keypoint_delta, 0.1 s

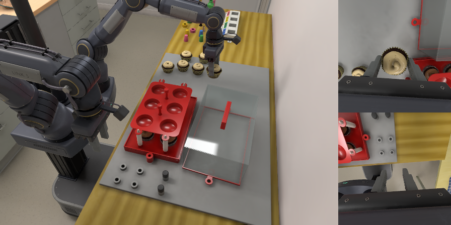R -185 537 405, 0 100 0, -26 0 -97, 36. L 197 637 872, 11 99 -5, -44 0 -90, 59. Base. Camera 800, 0 72 69, 100 0 0

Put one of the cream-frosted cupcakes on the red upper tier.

R500500500 L483460474497500505500500493 B500500500
